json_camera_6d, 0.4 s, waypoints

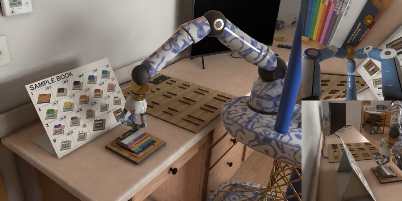R -76 100 1274, -17 77 61, -76 -50 42, 16, tips 0 -18 132, 13 7 133, -14 7 132. Base. Camera 1492, 1 -89 -45
{"arm": {"position": [-0.076, 0.100, 1.274], "rotation": [-0.631, 0.395, -0.668, -0.757, -0.501, 0.420], "gripper": 0.016, "thumb": [0.000, -0.018, 0.132], "index": [0.013, 0.007, 0.133], "middle": [-0.014, 0.007, 0.132]}, "base": [0.000, 0.000, 0.000]}

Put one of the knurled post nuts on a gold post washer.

{"arm": {"position": [-0.076, 0.102, 1.276], "rotation": [-0.631, 0.392, -0.669, -0.756, -0.502, 0.420], "gripper": 0.002, "thumb": [0.000, -0.013, 0.130], "index": [0.009, 0.004, 0.130], "middle": [-0.011, 0.003, 0.129]}, "base": [0.000, 0.000, 0.000]}
